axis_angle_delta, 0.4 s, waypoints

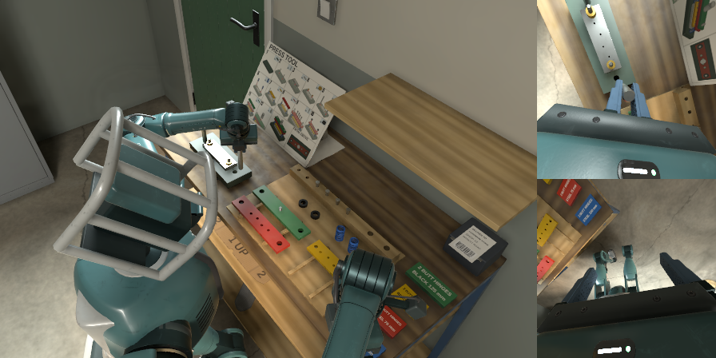R 375 -181 337, 0 0 -100, 0 -100 0, 110. L 251 564 145, 3 41 -91, 100 -7 0, 15. Base. Camera 194 -481 1055, 10 70 -71, 99 -14 0

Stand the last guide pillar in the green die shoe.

right position: 0.0 0.0 0.0
left position: -1.9 1.8 -1.7; rotation: 0.22 -0.11 0.97 1.8; gripper: 0.7
base: 0.0 0.0 0.0
